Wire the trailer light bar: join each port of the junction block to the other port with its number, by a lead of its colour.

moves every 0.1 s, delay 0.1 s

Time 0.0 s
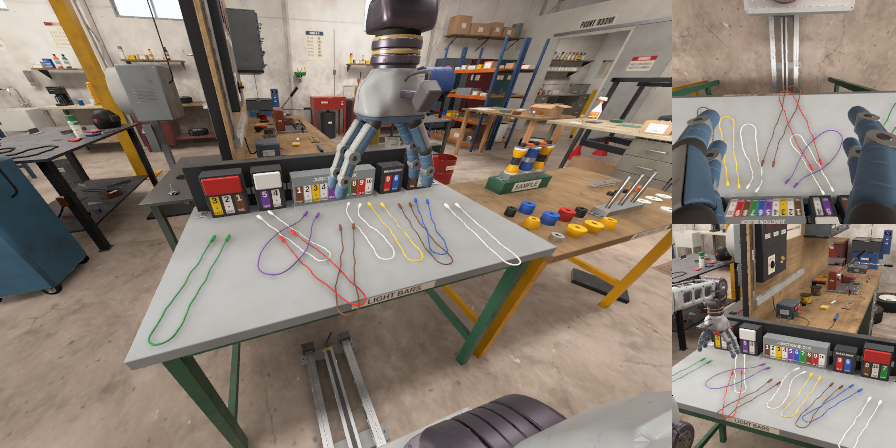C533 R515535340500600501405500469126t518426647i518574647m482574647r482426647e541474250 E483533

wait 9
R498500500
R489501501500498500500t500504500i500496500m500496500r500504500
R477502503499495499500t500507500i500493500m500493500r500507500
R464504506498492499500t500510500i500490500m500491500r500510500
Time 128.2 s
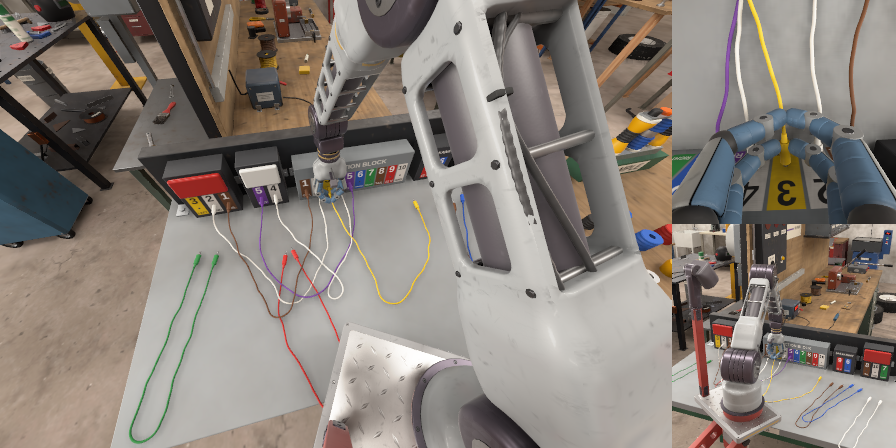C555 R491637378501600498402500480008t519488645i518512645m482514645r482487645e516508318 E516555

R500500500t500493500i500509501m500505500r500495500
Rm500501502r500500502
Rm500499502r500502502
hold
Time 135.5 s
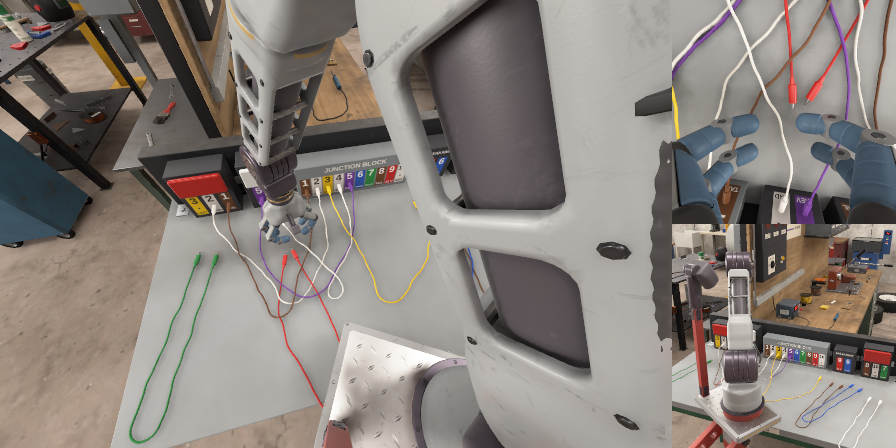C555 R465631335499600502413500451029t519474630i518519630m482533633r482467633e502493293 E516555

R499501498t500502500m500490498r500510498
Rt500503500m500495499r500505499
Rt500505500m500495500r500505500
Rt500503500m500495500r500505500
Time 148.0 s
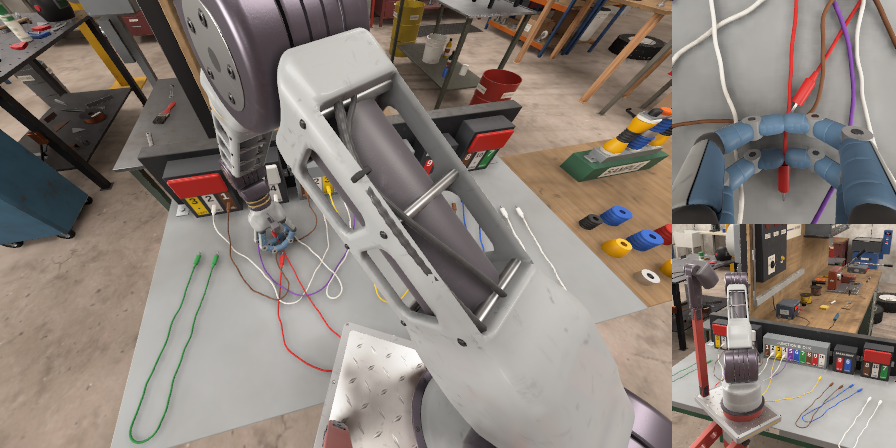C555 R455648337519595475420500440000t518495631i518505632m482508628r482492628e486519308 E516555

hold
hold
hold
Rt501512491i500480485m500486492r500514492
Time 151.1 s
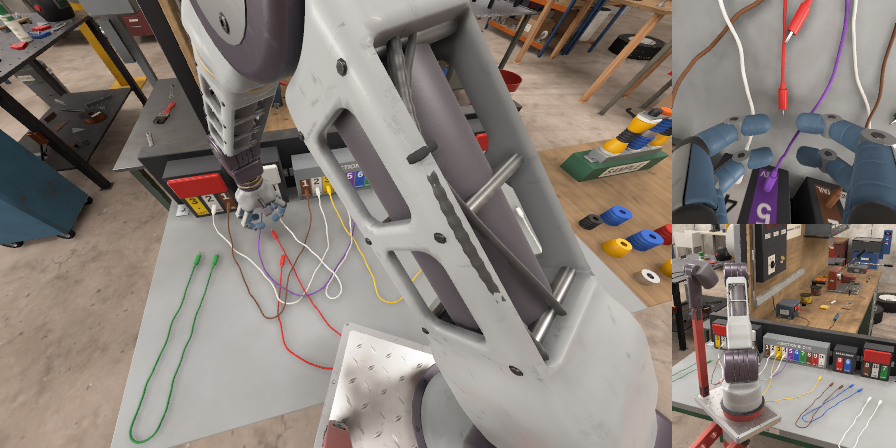C555 R445634351499600502419500441022t518481631i518519631m482520631r482481631e492506301 E516555

hold
hold
R505506493500501500500
R510511486
R513514481500501500500
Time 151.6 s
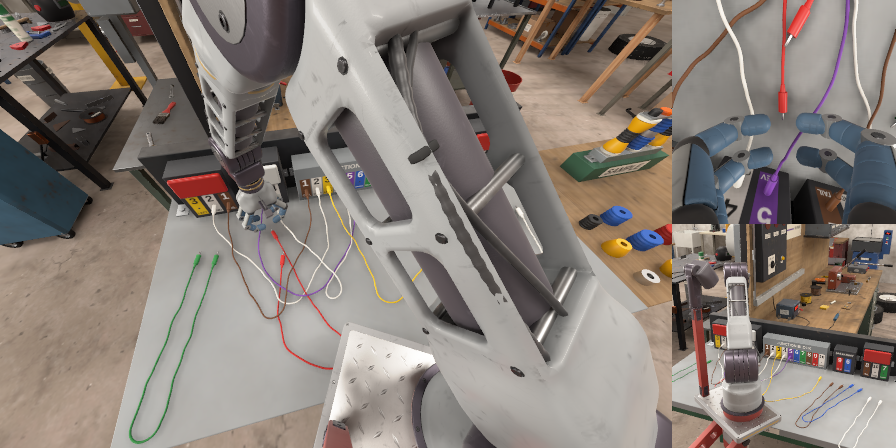C555 R447636348499600502419500442022t518481631i518519631m482520631r482481631e492505301 E516555

R513514481500501500500
R512516484500502500500
R509517488
R505518493
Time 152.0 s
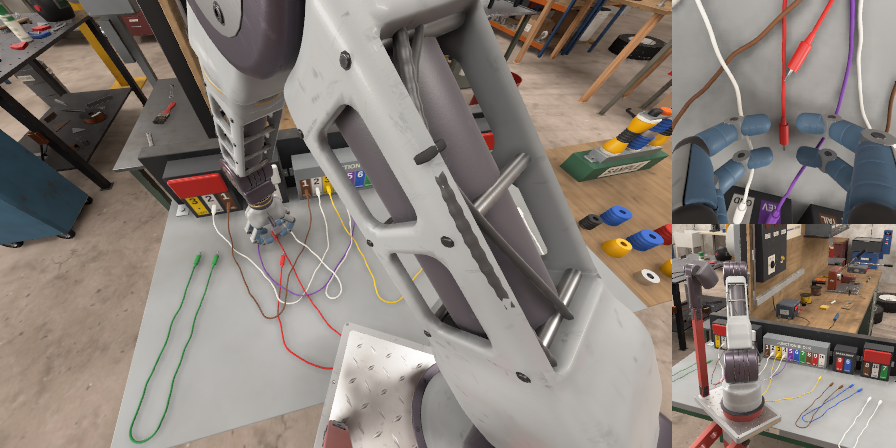C555 R451642342499600502418500443022t518481631i518519631m482520631r482481631e492505300 E516555

R502517496
R501515499
R500512500
R500509500
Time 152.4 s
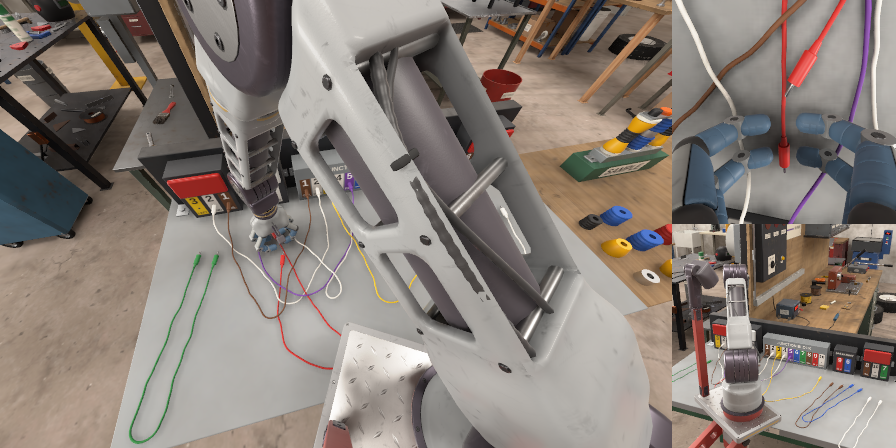C555 R452649341499600502418500443022t518481631i518519631m482520631r482481631e489509302 E516555

R500507500
hold
R500502500
hold
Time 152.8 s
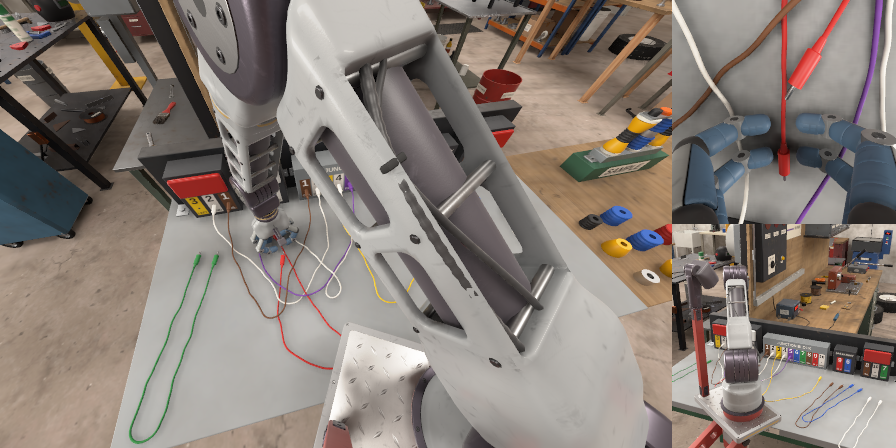C555 R452651341499600502418500443022t518481631i518519631m482520631r482481631e489510303 E516555

hold
Rt500502500i500498500m500498500r500502500
Rt500505500i500495500m500495500r500505500
Rr500505500
Rt500504500i500495500m500495500r500505500
Rt500503500i500495500m500495500r500505500
Ri500495500m500495500r500505500
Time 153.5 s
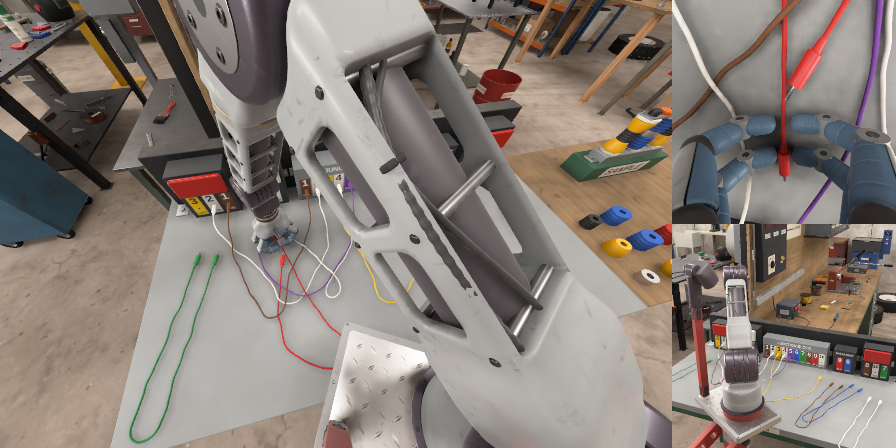C555 R452651341499600502418500443011t518486630i518513630m482514631r482486631e489510303 E516555

Rt500503500i500495500m500495500r500502500
Rt500503500i500495500m500500499r500500499
Rt500504500i500495500m500501499r500500499
Rt500504500i500495500
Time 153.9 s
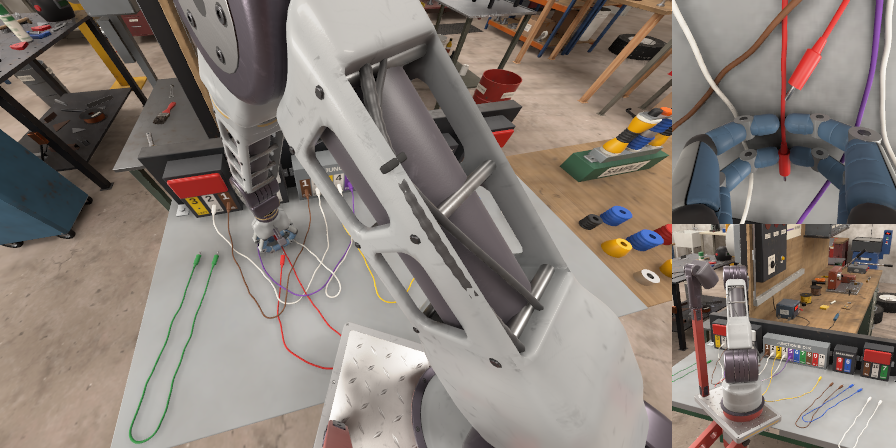C555 R452651341499600502418500443003t518489630i518508630m482512631r482487631e489510303 E516555

Rt500504500i500495500
Rt500504500i500495500
Rt500503498i500494497m500495498r500505498
Rt500510492i500483488m500484490r500516490
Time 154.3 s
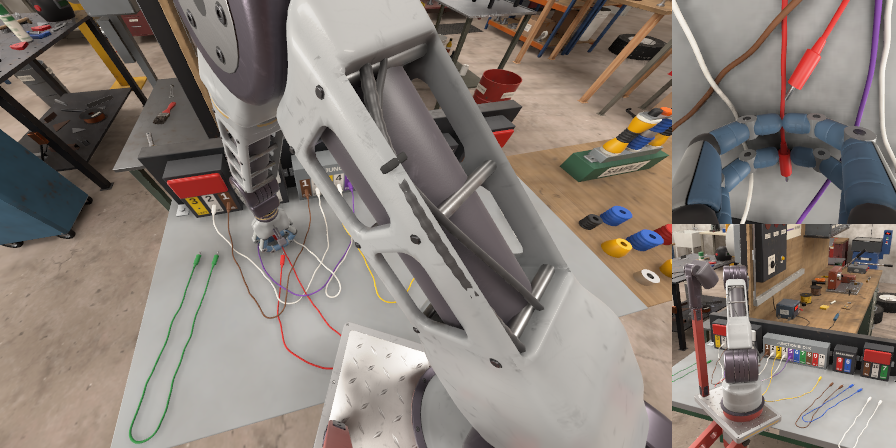C555 R452651341499600502418500443000t518491632i518506632m482514631r482487631e489510303 E516555

Rt500517486i500475478m500475482r500525482
Rt500519485i500472476m500474480r500527479
R500499500i500473477r500526480
R501494500m500475482r500526481
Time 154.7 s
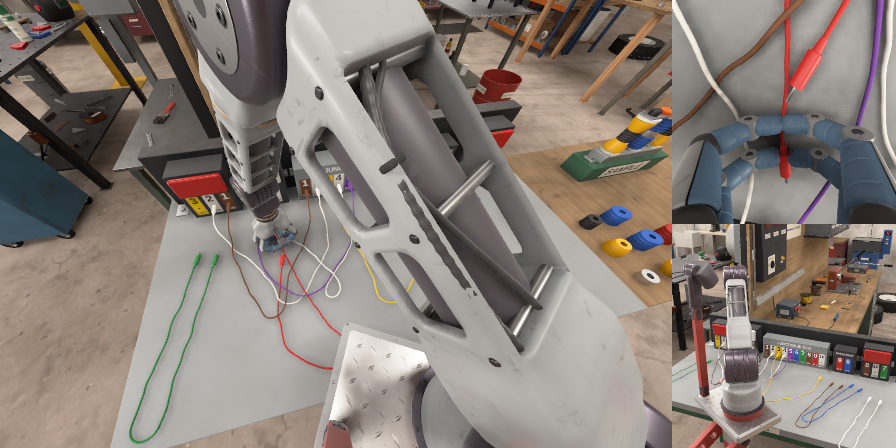C555 R452651341499600502418500443000t518493630i518505630m482510628r482489629e489510303 E516555

R501487500500501500500
R501479500
R502473501
R503467501500501500500
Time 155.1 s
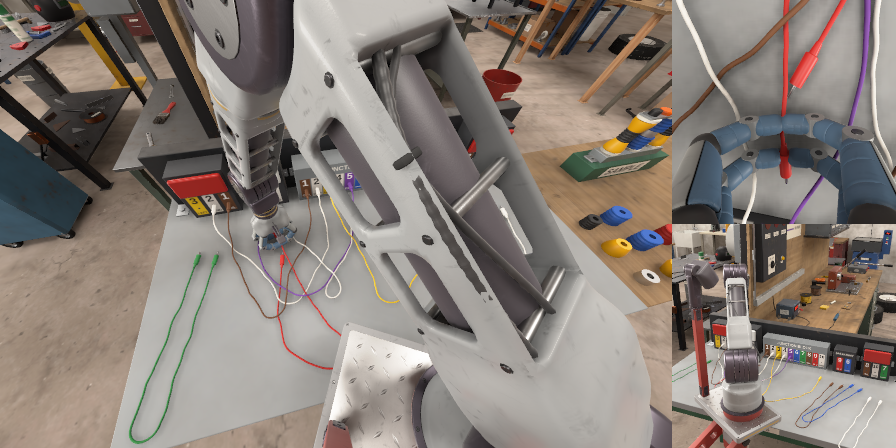C555 R453645341499600502417500444000t518493630i518505630m482511628r482490629e492505300 E516555

R504462501500502500500
R506455500500502500500
R509450501500503500500
R511446502500503500500
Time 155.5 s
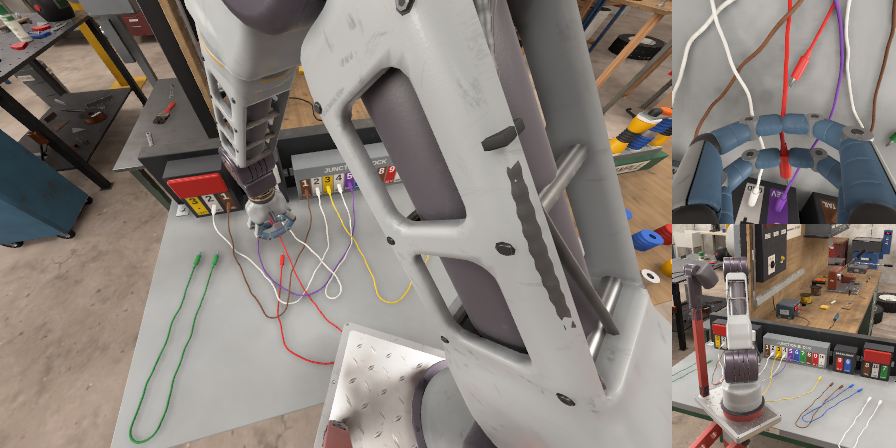C555 R455628341498600502416500446000t518493630i518505630m482511628r482490629e500494293 E516555

R514445503500503499500
R517445503500503499500
R520446503499503500500
R522447504499503500500
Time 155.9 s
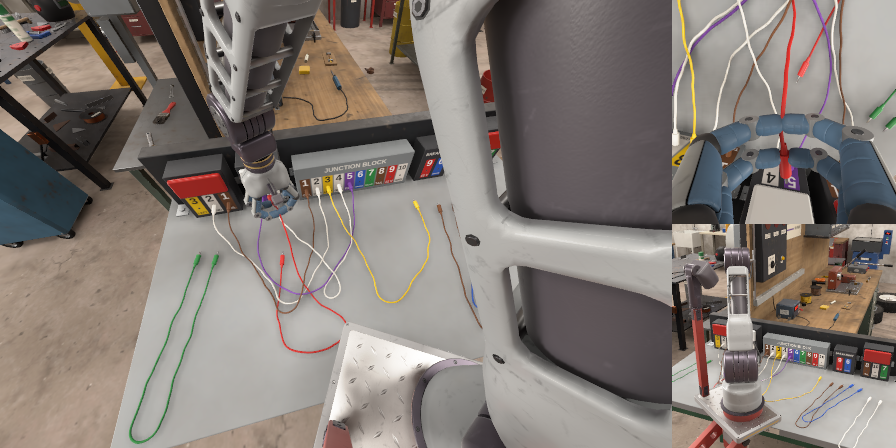C555 R461606342499600503413500450000t518493630i518505630m482511628r482490629e511483284 E516555

R522447505500504500500
R522447504500504499500
R523447504500503499500
R523448504500503500500
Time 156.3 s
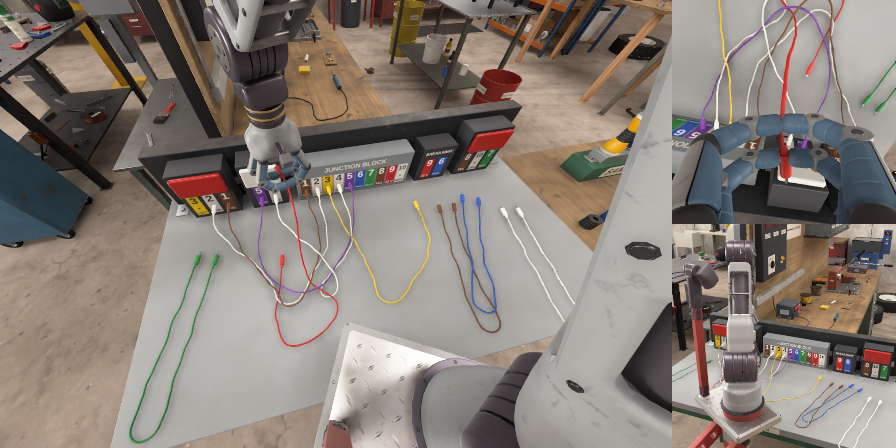C555 R470584343499600502411500454000t518493630i518505630m482511628r482490629e522476275 E516555

R525448505500503500500
R531453506500503500500
R538462509500503499500
R546480511499504499500
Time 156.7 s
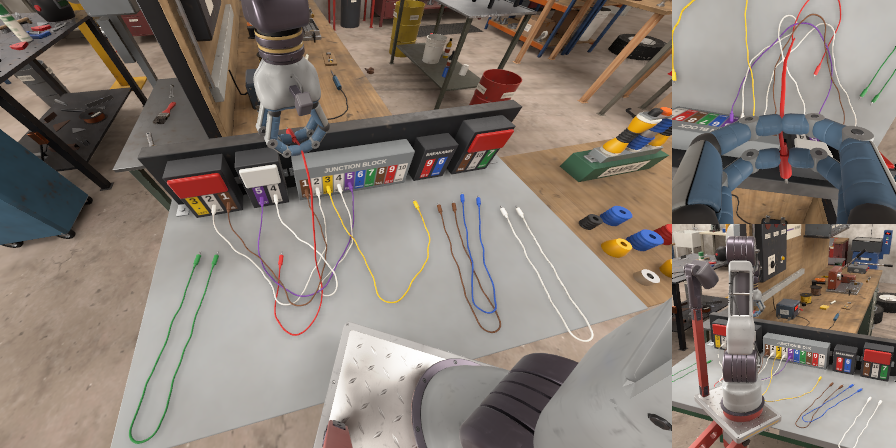C555 R482564345498600503409500458000t518493630i518505630m482511628r482490629e531472268 E516555

R551498514499504500500
R552514515500503500500
R550523514500503500500
R548528514500503499500
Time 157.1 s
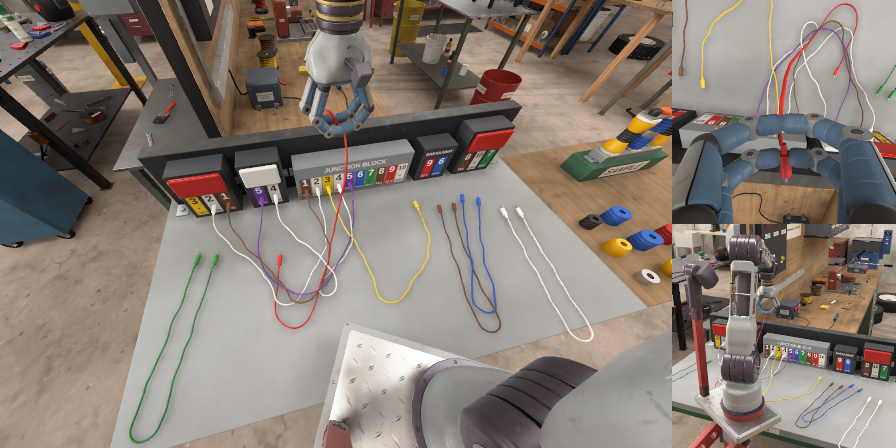C555 R502565351498600502407499462000t518493630i518505630m482511628r482490629e537471268 E516555

R549530514500503499500
R548530513501503499500
R547531513501504500500
R545533513500504500500
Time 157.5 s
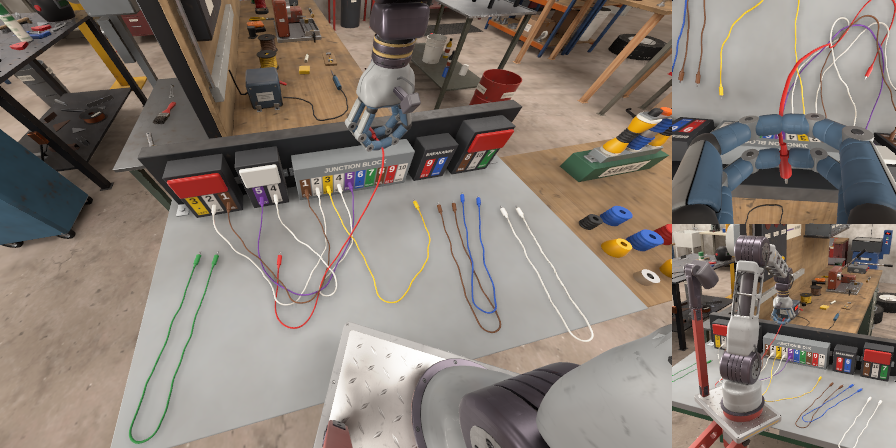C555 R519575356499600502406500466000t518493630i518505630m482511628r482490629e540472273 E516555

R542538514500503499500
R537541515500503499500
R531545514501503499500
R526549514501503500500
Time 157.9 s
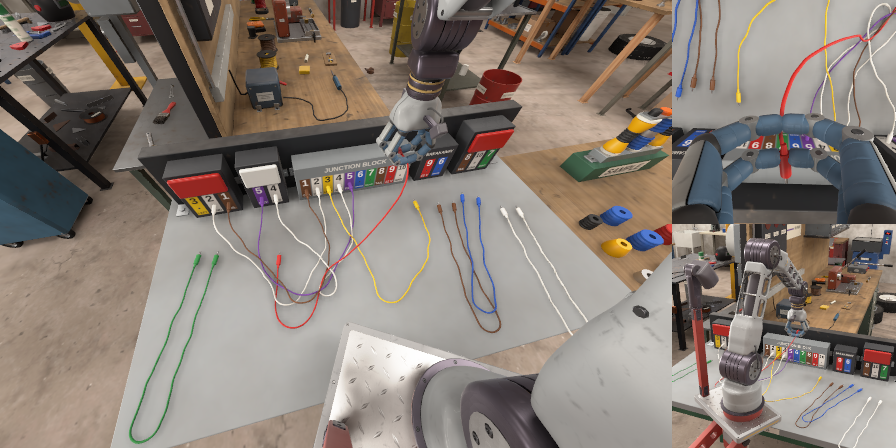C555 R536590362499600502404500470000t518493630i518505630m482511628r482490629e544476283 E516555

R520552513501503500500
R517554514500504500500
R513554513500504499500
R511553512500503499500
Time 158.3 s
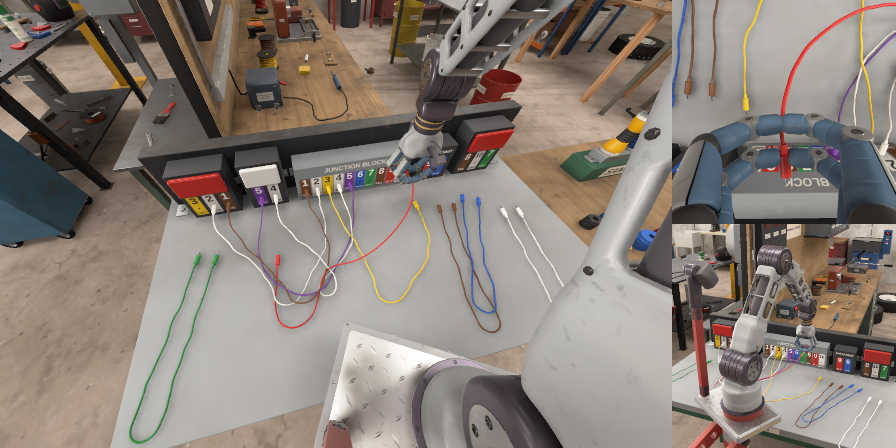C555 R546614369499600502403499476000t518493630i518505630m482511628r482490629e548487303 E516555

R508552510501502500500
R506546509501503500500
R503539507
R501529505
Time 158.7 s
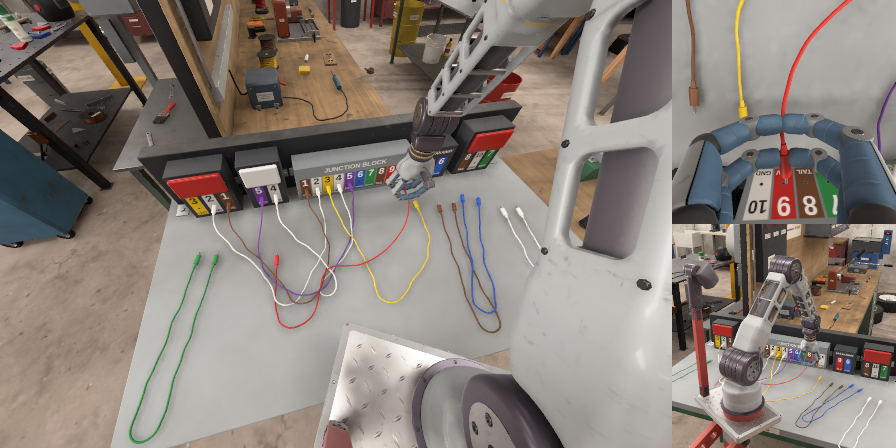C555 R549634373499600502402500480000t518493630i518505630m482511628r482490629e549498316 E516555

R500522503500501500500
R500511501
hold
hold
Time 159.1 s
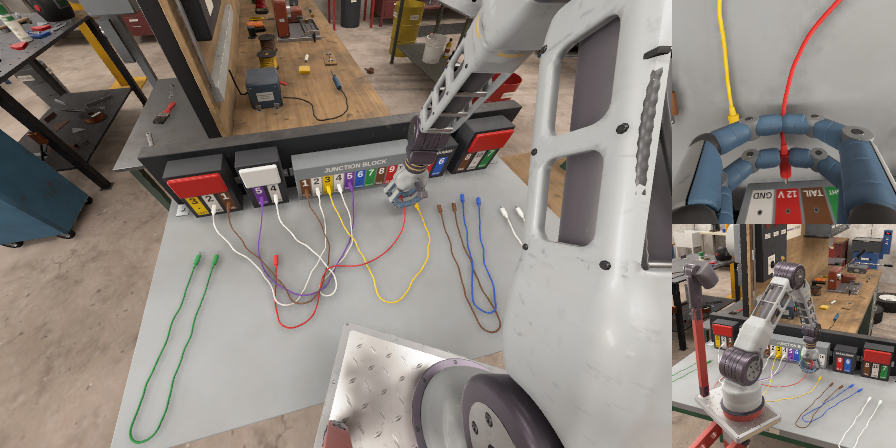C555 R549641374499600502402500481000t518493630i518505630m482511628r482490629e549502319 E516555

R500500500
hold
R499500505
R497500514
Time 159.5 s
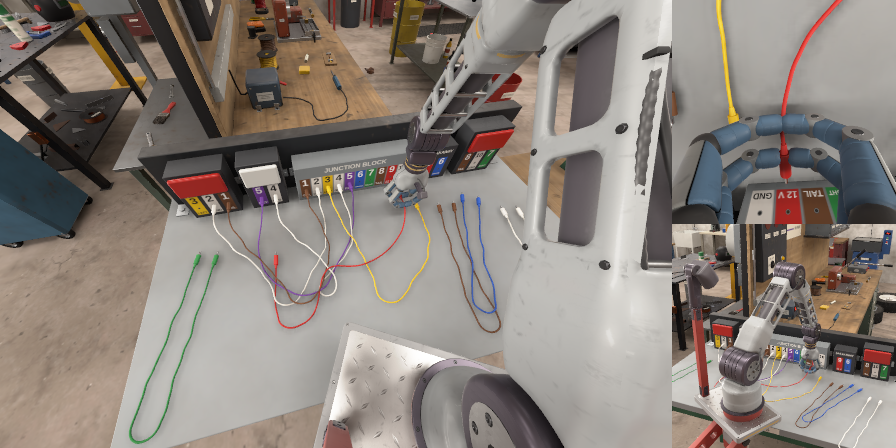C555 R549641374499600502402500481000t518493630i518505630m482511628r482490629e549502319 E516555

R495500522499500499500
R494500525498501499500
R495501523
R496501519
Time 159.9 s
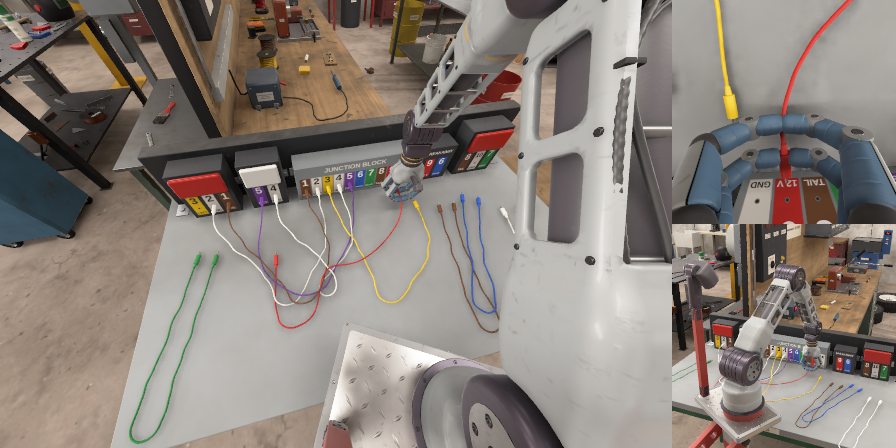C555 R547641381500600501402501481000t518493630i518505630m482511628r482490629e548505322 E516555

R497500513500500500500
R498500509
R499500506
R499500505
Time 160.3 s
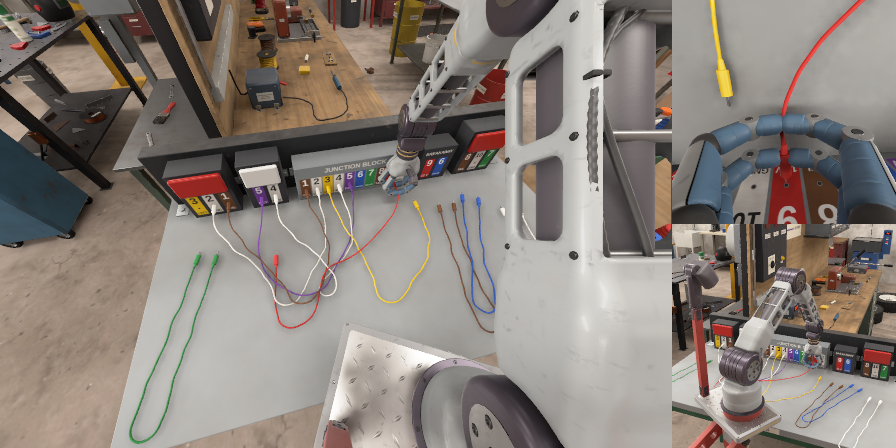C555 R546641388500600500402500482000t518493630i518505630m482511628r482490629e547509325 E516555

R499500504
R499500505
R499500505
hold
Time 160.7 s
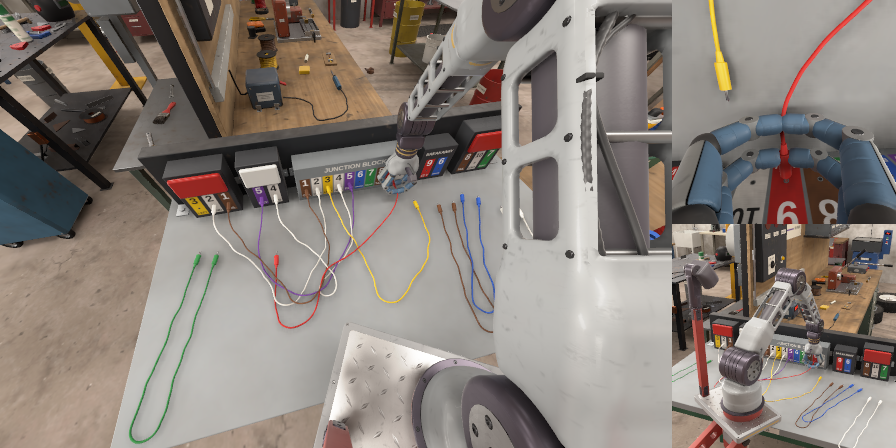C555 R546642389500600500402500482000t518493630i518505630m482511628r482490629e547510326 E516555

hold
hold
R499499504
R499499506
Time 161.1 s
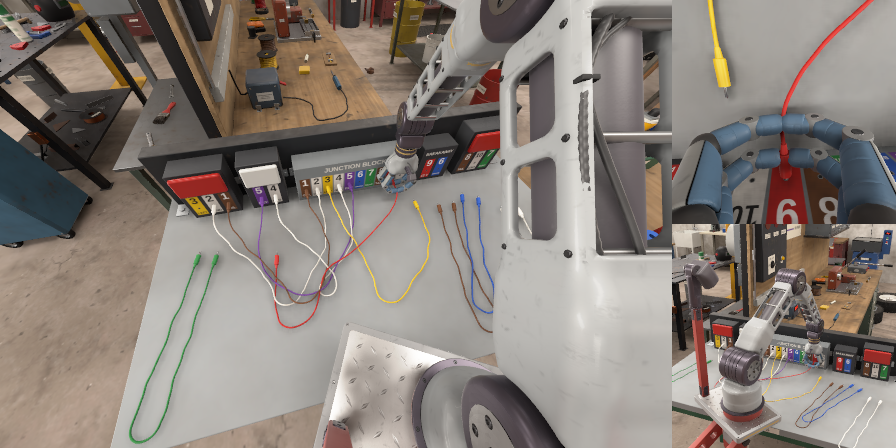C555 R546642390500600500402500482000t518493630i518505630m482511628r482490629e547510326 E516555

R498499508
R498499509500500500500
R498499510
R499499508
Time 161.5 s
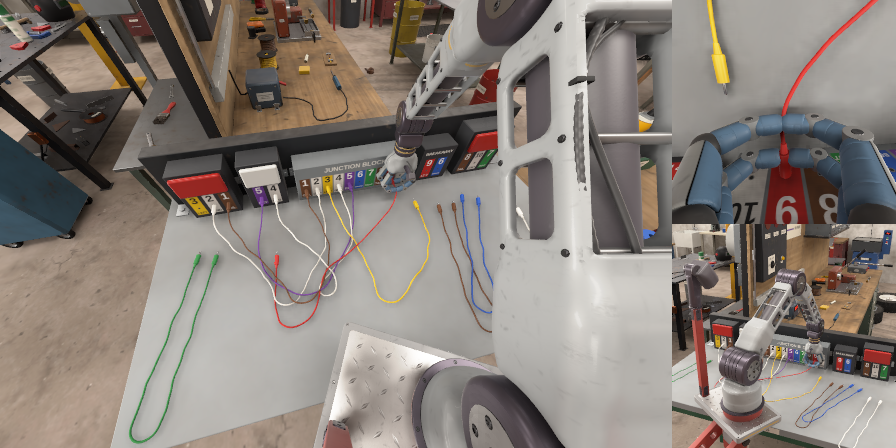C555 R545641391500600500402500482000t518493630i518505630m482510628r482489629e547511327 E516555

hold
R499499507
hold
hold
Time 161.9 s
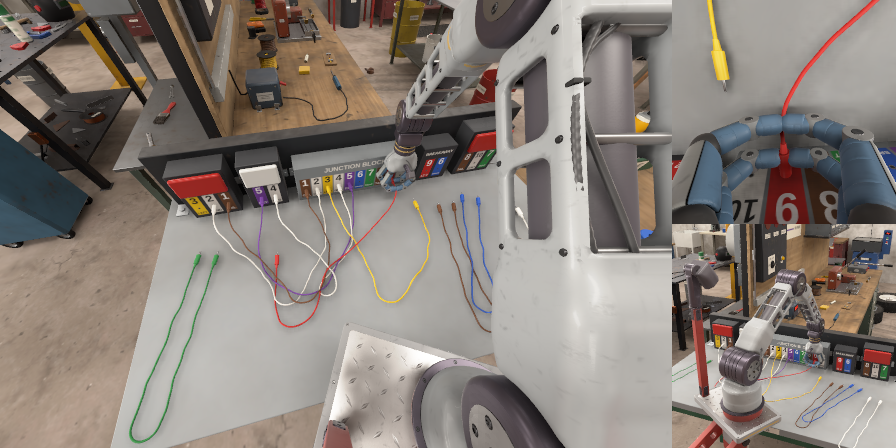C555 R545642392500600500402500482000t518493630i518505630m482510628r482489629e547511327 E516555

R499499504
R500499501
R500499500
R500500499
R500500499
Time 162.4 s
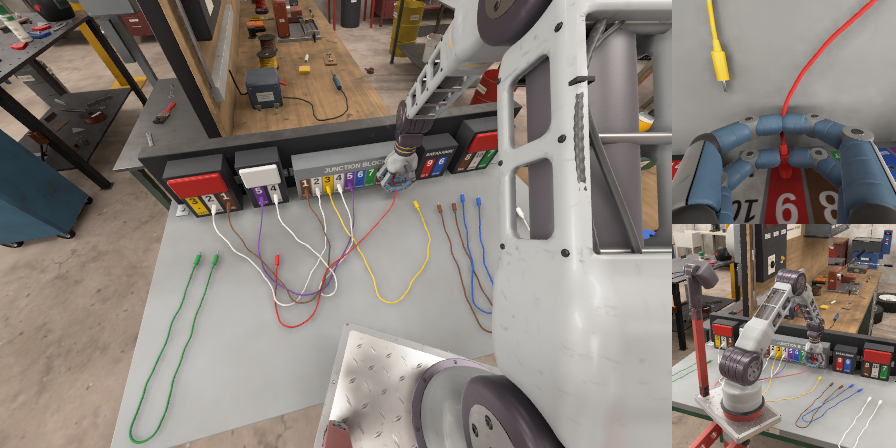C555 R545641391500600500402500482000t518493630i518505630m482510628r482489629e547511327 E516555

R500500499
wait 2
Rt500515488i500476481m500477484r500523484
R500500500t500505495i500490491m500488493r500512493
R500499500t500492500i500508499m500503500r500497500
R500498500t500488501i500515501m500509502r500492502
R500496499t500488502i500516502m500510502r500491502
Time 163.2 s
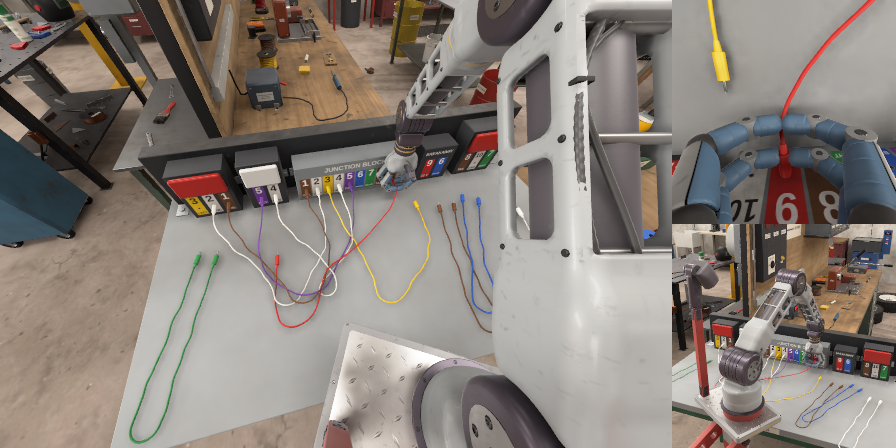C555 R545641391500600500402500482003t518489629i518508629m482512629r482487629e547511327 E516555

R500493498i500510502
R501490497t500498500i500503500m500503500r500497500
R503487496m500499500
R508486494t500501500m500499500r500501500
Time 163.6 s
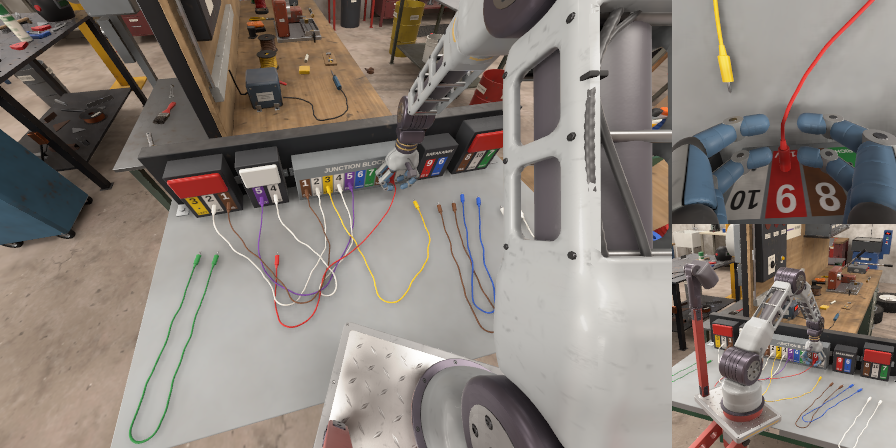C555 R546637390500600500402500482024t518480631i518520630m482520630r482480631e547508324 E516555

R512486491
R518490489
R522494487501500500500
R527500486
